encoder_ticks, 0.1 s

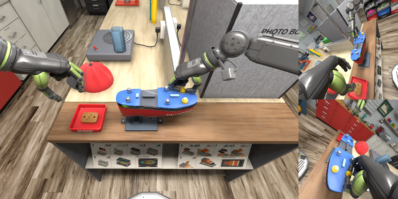R joints 96 49 -98 101 113 -54 -34, 471 -122 988, 0 0 -100, 21 98 0, 7, tips 18 31 105, 18 63 108, 6 43 71, -10 40 63, -21 39 57. L joints 109 78 -89 127 105 -65 1, 376 224 1089, 1 -3 -100, -64 76 -3, 44, tips 15 -18 124, 24 -76 126, 6 -77 125, -10 -40 66, -22 -39 59. Torso joints 422. Base. Head 0 50. Camera 100 2 1387, 64 0 -77, 0 -100 0
3145,2602,933,3192,3333,1438,1666,7,18,31,105,18,63,108,6,43,71,-10,40,63,-21,39,57,3288,2936,1041,3491,3247,1313,2059,44,15,-18,124,24,-76,126,6,-77,125,-10,-40,66,-22,-39,59,422,0,0,2048,2047,2617

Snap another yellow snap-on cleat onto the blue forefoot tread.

3148,2604,935,3192,3334,1434,1666,6,18,31,105,19,60,107,6,43,69,-10,41,61,-21,40,56,3288,2936,1041,3492,3246,1313,2059,44,15,-17,124,24,-76,126,6,-77,125,-10,-40,65,-21,-39,60,422,0,0,2048,2048,2617
